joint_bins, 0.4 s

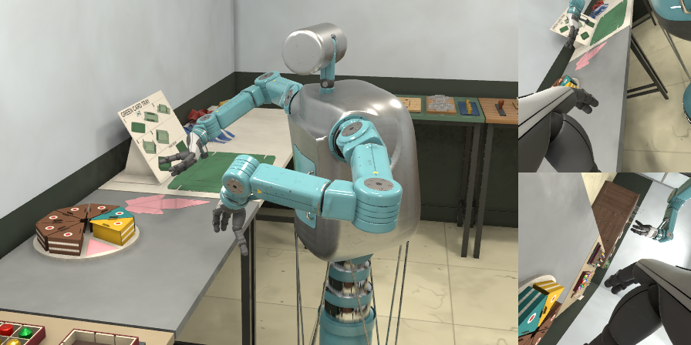R joints 33 91 -46 121 -3 19 -1, 489 -288 983, 92 20 -34, -21 98 0, 96, tips 15 -12 123, 21 106 124, 4 106 125. L joints 67 78 -55 119 111 -68 -44, 396 273 968, 0 0 -100, -18 98 0, 96, tips 15 27 114, 21 -121 115, 4 -121 116. Torso joints 271. Base. Camera 650 1642 1598, -21 -92 -31, -97 23 0

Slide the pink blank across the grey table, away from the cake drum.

128 128 128 128 129 128 127 255 128 128 128 128 128 128 128 128 128 128 128 128 128 128 128 128 255 128 128 128 128 128 128 128 128 128 128 136 118 86
